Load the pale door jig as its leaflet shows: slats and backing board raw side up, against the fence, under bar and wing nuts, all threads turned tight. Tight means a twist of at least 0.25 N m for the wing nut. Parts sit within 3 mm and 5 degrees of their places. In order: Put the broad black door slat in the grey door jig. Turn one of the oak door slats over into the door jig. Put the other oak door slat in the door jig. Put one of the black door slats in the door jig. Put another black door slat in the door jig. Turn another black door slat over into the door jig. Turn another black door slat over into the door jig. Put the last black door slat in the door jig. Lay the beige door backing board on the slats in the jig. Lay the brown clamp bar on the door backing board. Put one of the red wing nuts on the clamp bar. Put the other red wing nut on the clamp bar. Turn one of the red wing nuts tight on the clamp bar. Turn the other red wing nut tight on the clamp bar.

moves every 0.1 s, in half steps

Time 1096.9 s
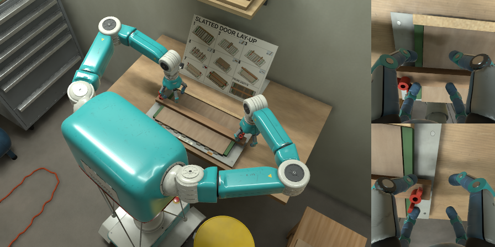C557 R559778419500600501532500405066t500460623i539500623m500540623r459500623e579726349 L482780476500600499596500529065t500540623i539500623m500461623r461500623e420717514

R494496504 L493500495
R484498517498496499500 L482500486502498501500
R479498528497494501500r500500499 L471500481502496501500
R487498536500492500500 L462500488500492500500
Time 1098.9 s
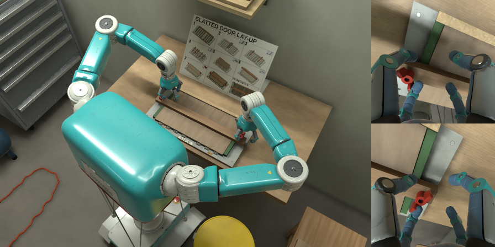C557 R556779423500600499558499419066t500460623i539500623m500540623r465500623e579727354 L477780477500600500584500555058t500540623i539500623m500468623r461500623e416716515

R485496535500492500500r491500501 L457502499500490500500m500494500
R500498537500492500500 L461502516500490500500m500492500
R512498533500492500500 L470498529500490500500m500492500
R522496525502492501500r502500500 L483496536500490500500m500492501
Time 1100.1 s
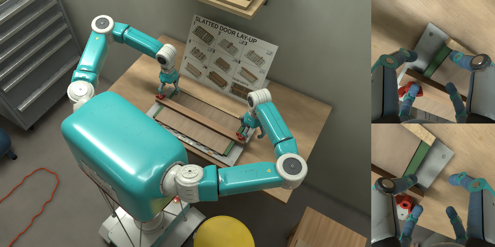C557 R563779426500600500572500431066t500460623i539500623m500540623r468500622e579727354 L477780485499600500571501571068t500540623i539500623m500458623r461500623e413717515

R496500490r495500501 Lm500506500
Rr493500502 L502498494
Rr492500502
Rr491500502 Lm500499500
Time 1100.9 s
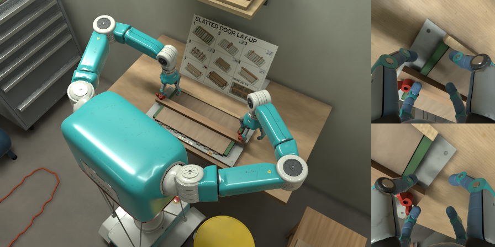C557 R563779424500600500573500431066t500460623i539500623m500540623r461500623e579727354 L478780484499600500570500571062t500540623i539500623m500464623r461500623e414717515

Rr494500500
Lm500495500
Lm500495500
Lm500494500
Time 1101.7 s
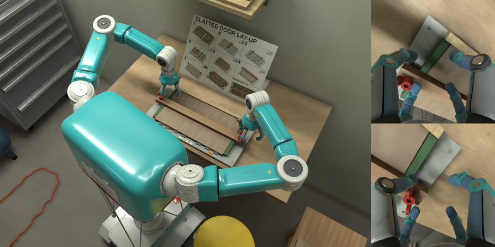C557 R560779423500600500574500433066t500460623i539500623m500540623r459500623e579727353 L478780482500600500568500573064t500540623i539500623m500462622r461500623e414717515

R462496501500492500500 L475500468500490500500m500493501
R465496516500490500500 L464500483500490500500m500493501
R469496526500490500500r498500500 L458498497500490500500
R480498533500492500500r499500500 L460498511500490500500
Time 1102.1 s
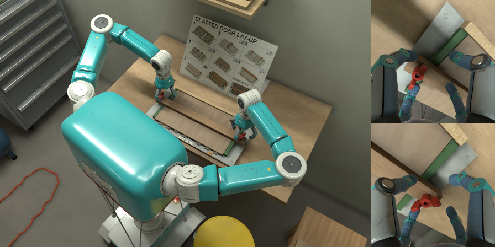C557 R554779426500600499579500439066t500460623i539500623m500540623r458500624e578728358 L471780478500600500562500578068t500540623i539500623m500458623r461500623e410716516

R493498538500492500500 L466498525500492500500
R507498535502492501500r502500500 L477498534500492500500
R518496529503492499500 L493498538500492500500m500499500
R527496518501492498500r505500499 L509498536500492500500m500504500
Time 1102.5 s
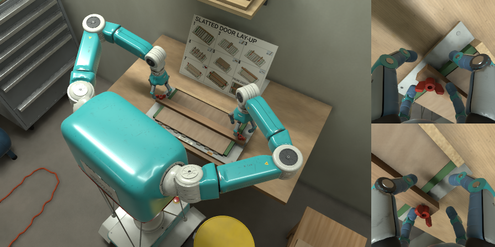C557 R554779433500600500583500444066t500460623i539500623m500540623r454500624e577729364 L467781485500600500557500582074t500540623i539500623m500452624r461500623e403716517

R532498507500492500500r507500499 L522498531500490500500m500507500
R534498493500492500500r509500499 L532496518500490500500m500509500
R530498480500490500500r509500499 L538496503501490498500m500510499
R521498470500490500500r510500499 L534496486501490498500m500509499e535492493
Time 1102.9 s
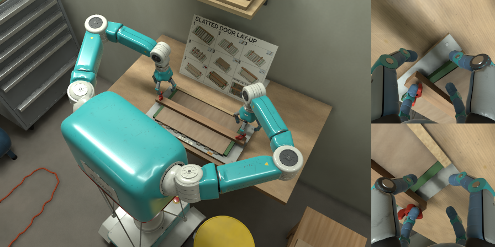C557 R560779433500600500586500449066t500460623i539500623m500540623r460500623e578729362 L472781489500600500551500586070t500540623i539500623m500457624r461500623e406717517

R509500463500490500500 L529496473500490500500m500508499e535492493
R493500460500490500500 L517496464501490498500m500507499
R480500465500490500500r496500501 L505496458501490498500m500506499
R470500474500492500500r493500501 L486500461500490500500m500499500
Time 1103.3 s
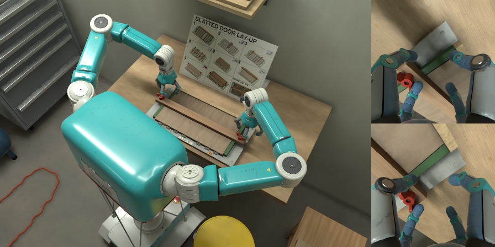C557 R560779426500600500590500456066t500460623i539500623m500540623r469500622e579728356 L476780483500600500545500589058t500540623i539500623m500468622r461500623e412716515

R462500486500492500500r491500501 L470500468500490500500m500495501
R461500501500490500500r490500502 L460500481500490500500m500492502
R461498514500490500500r491500501e497498527 L457500495500490500500m500491502
R468496525500492500500r492500501e495498537 L460500511500490500500m500491502
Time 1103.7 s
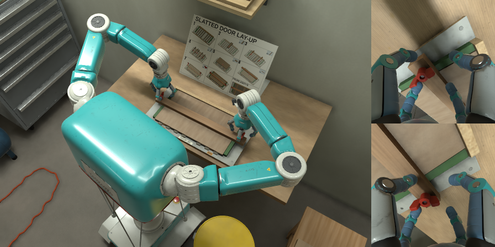C557 R553779426500600500593500462066t500460623i539500623m500540623r461500623e578728358 L469781480500600500538500592061t500540623i539500623m500465623r461500623e407715516

R479496534500492500500r495500500e494502539 L467498527500492500500m500492501
R493498536500492500500 L481498535500492500500m500495500
R507496534501492498500r502500500 L495496537500492500500m500498500
R506482527r505500500 L496484529500494500500m500501500
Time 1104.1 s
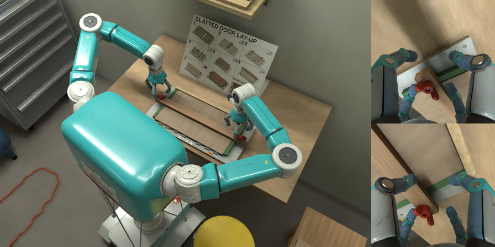C557 R551779433500600499595500468066t500460623i539500623m500540623r451500623e577729366 L464781486500600500532500595072t500540623i539500623m500454624r461500623e400715517

R498462519r509500500 L492462518m500504500
R497460477502500501500r511500499 L498462475m500507499
R503476425r510500499 L512478425m500507499
R507492423r503500500 L515490424
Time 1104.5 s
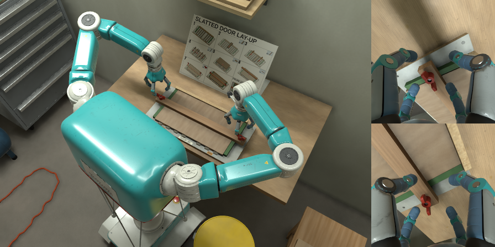C557 R551773428500600500595500469066t500460623i539500623m500540623r460500623e578726360 L465775481500600500531500595067t500540623i539500623m500459623r461500623e402712516

R502496464 L507496464m500502500
R497498497
L497500501500500500500
hold
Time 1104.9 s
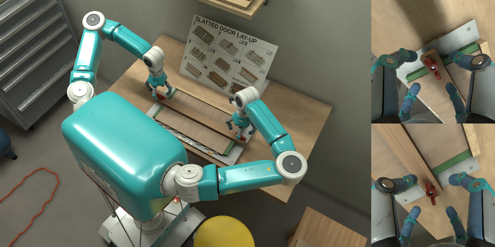C557 R551773424500600500595500469066t500460623i539500623m500540623r461500623e578725356 L466775477500600500531500595066t500540623i539500623m500461623r461500623e405712515

Rt500502500i498500500m500499500r502500500 L499496497t500498500i499500500m500501500r502500500
R500498496500490500500t500510500i490500500m500490500r510500500 L501498498500490500500t500490500i490500500m500510500r510500500
R500502489500476500500t500512500i488500500m500488500r512500500 L502500496500478500500t500488500i488500500m500512500r512500500
R500510485500466500500t500512500i488500500m500488500r512500500 L501502494500458500500t500487500i488500500m500512500r512500500e505494498
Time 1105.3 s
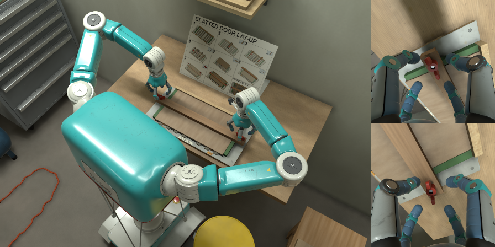C557 R552774422500600500597500477051t500468623i532500623m500533623r468500623e578726355 L466775477499600500523500597051t500532623i533500623m500467623r468500623e406712515

R500518485500462500500t500512500i488500500m500488500r512500500 L501504492500436500500t500488500i488500500m500512500r512500500
R501524487500472500500t500502499i497500499m500497499r504500499 L502510490499436497500t500494500i495500500m500505500r505500500
R501526492500488500500t500513495i482500492m500482493r519500492 L503516493501450498500t500496500i495500500m500505500r506500500
R499520497t500503500i496500500m500496500r504500500 L500522496500470500500t500497499i497500499m500503499r504500499
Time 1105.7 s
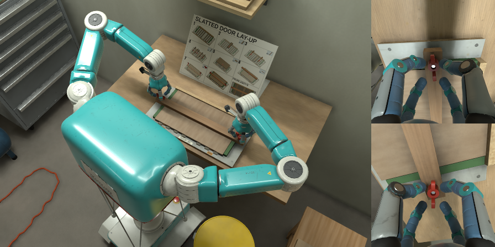C557 R552779420500600500600500496030t500478622i521500621m500522621r479500622e579728353 L467778475500600500480500598032t500522623i523500623m500476623r477500623e407711515

R498512499 L499524497t500489495i486500494m500515494r515500493
R498504499t500500501i499500500m500498500r501500500 L498518499500498500500t500499500i499500500m500501500r502500500
Rt500499501i502500501m500501501r497500501 L498510499t500493497i490500496m500510496r510500496
Rm500501501r498500501 Lt500505502i504500503m500496503r494500503
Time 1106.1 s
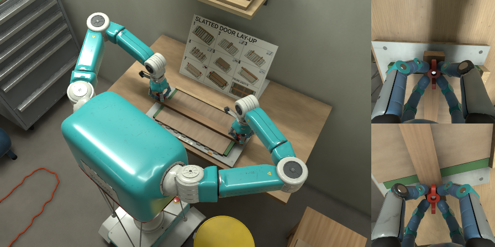C557 R552781420500600500600500496023t500481622i517500621m500518622r483500622e579729353 L467782475500600500475500597019t500517622i517500621m500484621r484500621e408714516

Ri503500502 L498500499t500505502m500496502r494500503
L498500499i506500503r493500503
Lt500502501i503500501r497500501
Lr500500499
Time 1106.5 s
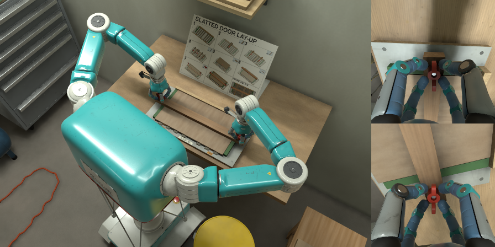C557 R552781420500600500600500496026t500480623i520500623m500520623r480500623e579729353 L466783475500600500475500597027t500521624i520500623m500481623r479500624e408714516

R501498498500522500500 L501496498500524500500t500499499r501500499
R501498498500556500500 L501496498500556500500t500499500e500498500
R498498499501576498500 L498498499500574500500
R498496499501578498500 L498498499500578500500
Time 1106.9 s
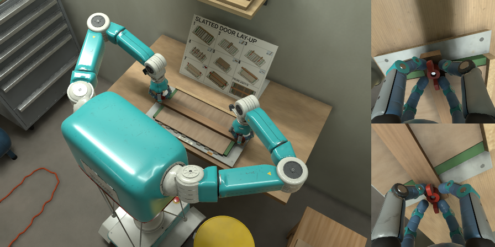C557 R552781420500600500593500462026t500480623i520500623m500520623r480500623e579729353 L467783475500600500510500600026t500520623i520500623m500480623r480500623e408714516

R498496499500578500500e499494502 L499498497500580500500
R499496497500580500500 L499498497502580501500i499500500r501500500
R499496497501580498500 L498496499502580501500
R498498499501580498500m500499500 L496496498500580500500
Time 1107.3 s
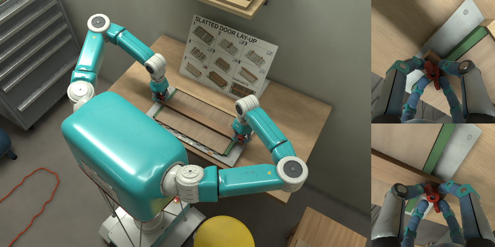C557 R552781420500600500556500417027t500480623i520500623m500520623r480500623e579728353 L467782475500600500564500577026t500520624i521500623m500480623r480500623e408716516

R498498499501580498500 L499498497500580500500e500502500
R500496500501582498500 L499498497502580501500
R501496498501580498500e499494502 L499498497502580501500
R501498498501580498500 L498498499500582500500i498500499r501500500
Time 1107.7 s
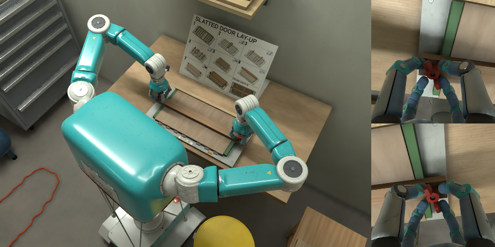C557 R552781420500600500500500400027t500480624i520500623m500521624r480500623e579728353 L467783475500600500596500527026t500520624i521500624m500480623r480500623e408717516

R501498498500580500500 L498498499500580500500
R501496498500582500500t500501499m500498499 L498498499500580500500i497500499e497500501
R501496498501566498500 L499498497500564500500r502500500
R501498498501544498500 L501498498502544501500
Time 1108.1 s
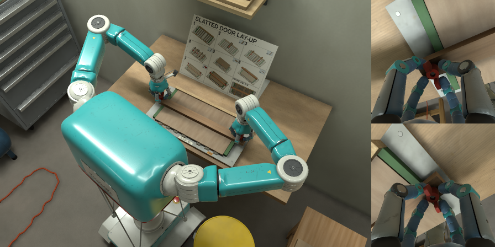C557 R552781420500600500447499415028t500479623i520500623m500521624r480500623e579727353 L466783475500600500596500474026t500520624i521500624m500480623r479500623e408717516

R499496497500490500500 L498496499500490500500i496500499
Rt500502499 Li496500498
Li496500498
Lr502500499
Rt500502499
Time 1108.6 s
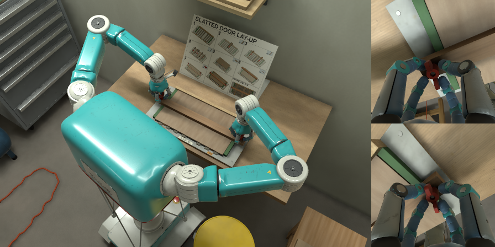C557 R552781420499600500451499413027t500479623i520500623m500520623r480500623e579727353 L466782475500600500598500478026t500520624i520500623m500480623r480500624e408717516

L499498497500508500500
L499496497500538500500
Rt500502500 L499496497500566500500
L500498500501578498500
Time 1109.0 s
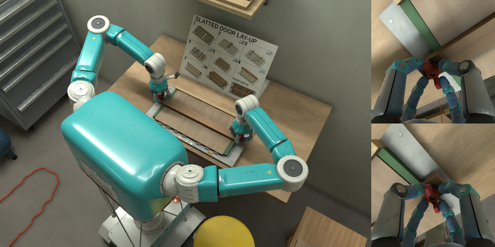C557 R552781420499600500451499413027t500480623i520500623m500520623r480500623e579727353 L466782475500600499592500461026t500520624i521500623m500480623r479500624e408718517

Rt500503500 L501496498503578499500i496500499e499502502
L499496497500474500500
hold
Rt500502499
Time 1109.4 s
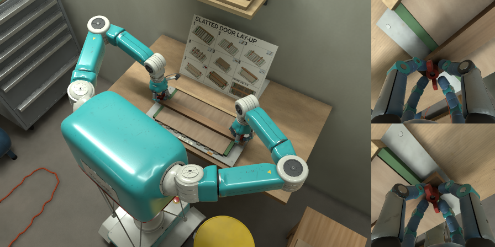C557 R552781420499600500451499413026t500480624i520500623m500520623r480500623e579727353 L466782475500600499588499452026t500520624i518500623m500480623r481500623e407718517

Li501500501r499500500
hold
Rt500502498 L498498499500504500500
L498498499500512500500i501500500
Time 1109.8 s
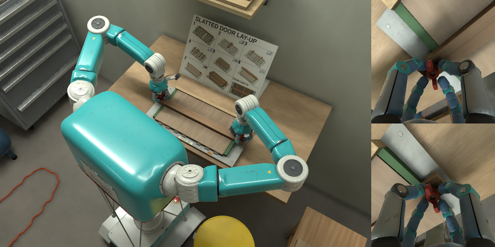C557 R552781420499600500451499413026t500480623i520500623m500520623r480500623e579727353 L466782475500600499587499451026t500520624i519500623m500480623r480500623e407718517

L499498497500518500500
L499498497500522500500
L499498497500522500500
Rm500499500 L498496499500522500500
